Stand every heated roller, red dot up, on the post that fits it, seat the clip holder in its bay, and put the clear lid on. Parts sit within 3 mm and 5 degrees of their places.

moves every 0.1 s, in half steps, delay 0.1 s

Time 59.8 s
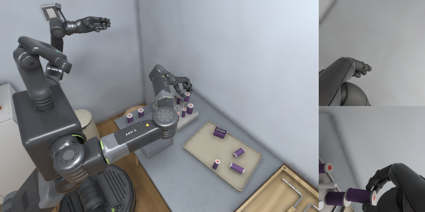C545 R532664435552577464566490575023t515530624i524567625m506568625r490543556l478542551e499628352 L420589485596512474473504404096t515512623i521394624m504394625r487393622l472396602e332655477

R493534525484486491500e480508532
R497528510493492496500
Rt500506498i500497499m500496499
hold
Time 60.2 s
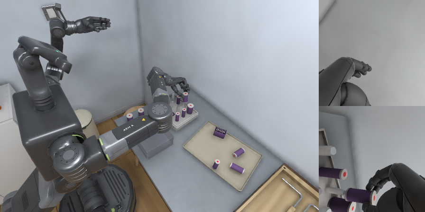C545 R531669440560570461558496581023t515530624i523567625m506568625r490543556l478542551e495629360 L420589485596512474473504404096t515512623i521394624m504394625r487393622l472396602e332655477

hold
Rt500507499
hold
R501498496503500503500
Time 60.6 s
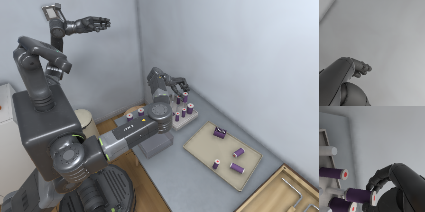C545 R531669440560570461558496581023t515529624i524567625m506568625r490543556l478542551e495629360 L420589485596512474473505404096t515512623i521394624m504394625r487393622l472396602e332655477

R501500496504500507500
R501500496505500510500
R501500496506500508500
R501502496505500505500
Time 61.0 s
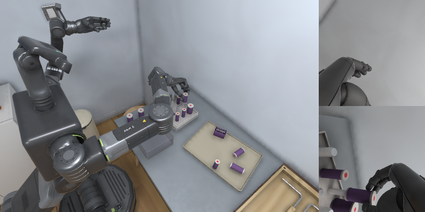C545 R531670440556574463558496581023t515529624i524567625m506568625r490543556l478542551e496630359 L420589485596512474473504404096t515512623i521394624m504394625r487393622l472396602e332655477

R501506498
R499510498
R499510498
R499510498
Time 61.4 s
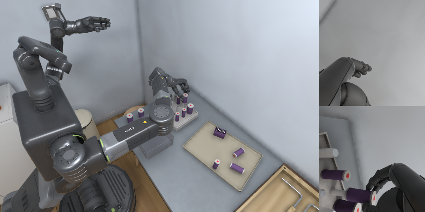C545 R531672440555575464558496581023t515529624i524567625m506568625r490543556l478542551e496631358 L420589485596512474473504404096t515512623i521394624m504394625r487393622l472396602e332655477

R501510498
R499508498
hold
hold
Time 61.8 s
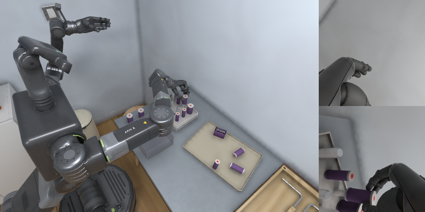C545 R531674440555575464558496581023t515529624i524567625m506568625r490543556l478542551e496632358 L420589485596512474473504404096t515512623i521394624m504394625r487393622l472396602e332655477

hold
R501508498
R501520498
R501532498
R499534496
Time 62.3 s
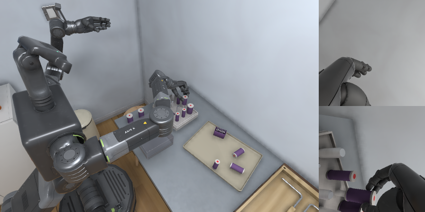C545 R531676440555575464558496581023t515529624i524567625m506568625r490543556l478542551e496633358 L420589485596512474473505404096t515512623i521394624m504394625r487393622l472396602e332655477

R499532496
R499526498t500506499i499498500m500497500
R501516498t500502500i500499500m500499500
Rt500499500i500501500m500501500
